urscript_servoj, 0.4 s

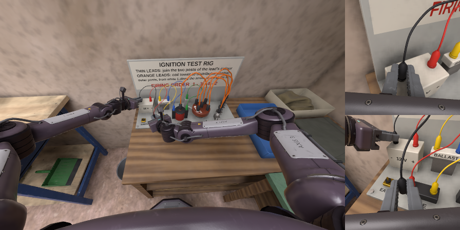R joints 74 26 -107 102 5 -52 -90, 577 76 138, 82 39 -43, 43 -90 0, 13. L joints 78 43 -108 70 2 1 -90, 757 188 122, 78 -44 -43, -49 -87 0, 13. Torso joints 736. Base. Head -3 48. Camera 136 -3 644, 66 -4 -75, -6 -100 0
servoj([1.2860, 0.4509, -1.8710, 1.7840, 0.0863, -0.9111, -1.5691]) # right
rq_move(224) # right
servoj([1.3606, 0.7446, -1.8887, 1.2180, 0.0420, 0.0149, -1.5729]) # left
rq_move(224) # left
set_torso([0.736])
set_base([0.000, 0.000, 0.0000])
set_head([-0.0582, 0.8388])

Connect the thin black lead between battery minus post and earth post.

servoj([1.2857, 0.4505, -1.8713, 1.7819, 0.0868, -0.9094, -1.5690]) # right
rq_move(255) # right
servoj([1.3615, 0.7457, -1.8866, 1.2177, 0.0470, 0.0118, -1.5734]) # left
rq_move(190) # left
set_base([0.000, 0.000, 0.0004])
